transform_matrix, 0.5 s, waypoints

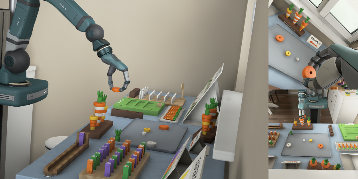R 549 -70 187, 0 1 -100, 98 -18 0, 30, tips 15 24 124, 25 68 125, 6 70 125. Base. Camera 1016 -1806 515, -22 96 -18, 97 24 10
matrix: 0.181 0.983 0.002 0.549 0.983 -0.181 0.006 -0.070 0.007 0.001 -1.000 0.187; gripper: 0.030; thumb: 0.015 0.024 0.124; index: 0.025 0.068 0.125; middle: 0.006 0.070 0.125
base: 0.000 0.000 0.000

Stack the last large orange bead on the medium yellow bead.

matrix: 0.384 0.923 0.001 0.497 0.923 -0.384 0.001 -0.165 0.001 0.001 -1.000 0.185; gripper: 0.016; thumb: 0.017 0.036 0.121; index: 0.023 0.062 0.124; middle: 0.007 0.064 0.123
